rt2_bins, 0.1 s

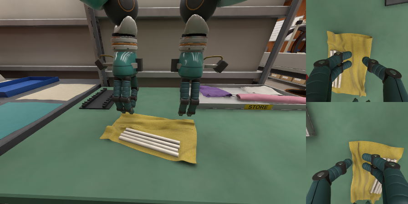R 479 -92 58, -3 0 -100, -99 11 3, 22, tips 0 -20 145, 12 19 147, -12 19 147. L 489 67 59, -4 0 -100, 98 -21 -4, 22, tips 0 20 145, 12 -19 147, -12 -19 147. Base. Head 0 26. Camera 200 0 211, 90 0 -44, 0 -100 0

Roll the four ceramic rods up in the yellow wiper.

0 127 127 126 128 127 129 223 128 132 127 128 125 127 128 125 127 128 128 126 128 128 129 210 128 128 128 128 128 128 128 128 128 128 128 128 128 128
